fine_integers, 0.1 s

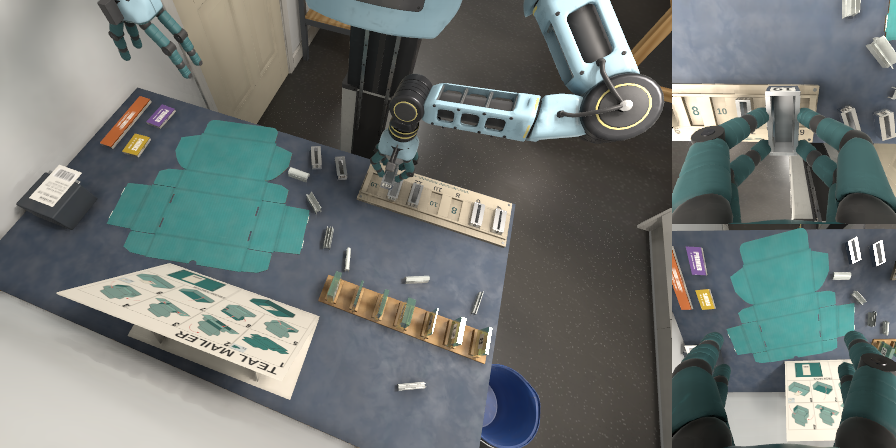R 333 -341 410, 0 0 -100, 0 100 0, 112, tips 19 -66 131, 19 66 131, -19 66 131, -19 -66 131. L 244 131 168, 0 1 -100, 0 -100 -1, 23, tips 19 19 131, 19 -21 131, -19 -20 131, -19 20 131. Base. Camera 736 155 830, -41 -14 -90, -35 94 2
33254,-34069,41005,-1,-31399,-4,11170,1857,-6587,13115,1857,6577,13118,-1857,6575,13119,-1857,-6572,13121,24389,13105,16822,-31341,4,-20,2349,1872,1885,13072,1857,-2084,13099,-1857,-2032,13072,-1857,1957,13056,0,0,0

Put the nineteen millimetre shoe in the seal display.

33275,-34071,40992,-1,-31402,-12,11170,1857,-6583,13117,1857,6567,13123,-1857,6567,13123,-1857,-6567,13123,21418,11007,11199,-31399,8,-84,880,1871,70,12366,1857,893,11615,-1857,790,11737,-1857,-656,11855,-5,-1,1
